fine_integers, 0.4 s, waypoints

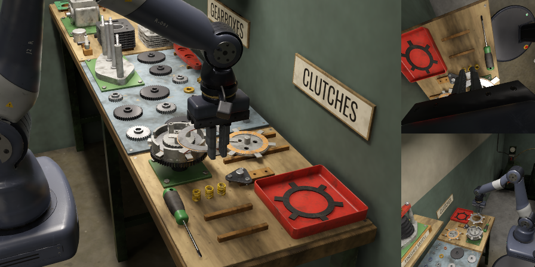R 457 -79 153, -1 0 -100, -100 2 1, 13. Base. Camera 83 -880 715, 33 79 -51, 92 -39 0
45667,-7945,15334,21968,-22365,-21,1281,0,0,0

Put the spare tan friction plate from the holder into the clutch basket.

44049,1875,14561,22053,-22261,-29,0,2,-5,0
